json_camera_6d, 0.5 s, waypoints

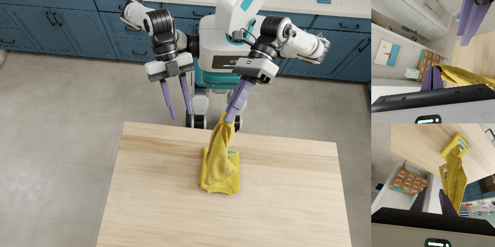R -13 -34 720, 22 89 40, 94 -31 16, 40. L 115 -16 639, -45 88 12, -30 -28 91, 2. Base. Camera 1155, 0 -40 -92
{"right": {"position": [-0.013, -0.034, 0.720], "rotation": [-0.272, -0.342, 0.899, 0.936, -0.312, 0.164], "gripper": 0.040}, "left": {"position": [0.115, -0.016, 0.639], "rotation": [-0.841, -0.378, -0.387, -0.297, -0.276, 0.914], "gripper": 0.002}, "base": [0.000, 0.000, 0.000]}

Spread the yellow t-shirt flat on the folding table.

{"right": {"position": [-0.031, -0.048, 0.717], "rotation": [-0.271, -0.342, 0.900, 0.936, -0.311, 0.163], "gripper": 0.040}, "left": {"position": [0.115, -0.016, 0.639], "rotation": [-0.841, -0.379, -0.386, -0.296, -0.275, 0.915], "gripper": 0.000}, "base": [0.000, 0.000, 0.000]}
